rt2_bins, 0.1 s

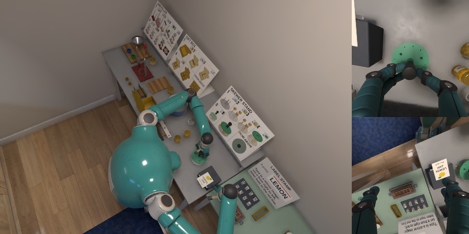R 360 -252 1032, 1 0 -100, 0 100 0, 126, tips 0 -75 146, 12 74 147, -12 74 147. L 379 76 889, 1 -2 -100, -43 90 -2, 19, tips 0 19 145, 12 -17 146, -12 -18 146. Base. Camera 0 -359 2280, 17 46 -87, 97 -21 7

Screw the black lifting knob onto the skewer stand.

0 128 128 128 128 128 128 0 128 128 128 128 128 128 128 128 128 128 128 128 128 128 128 246 128 128 128 128 128 128 128 128 128 128 128 128
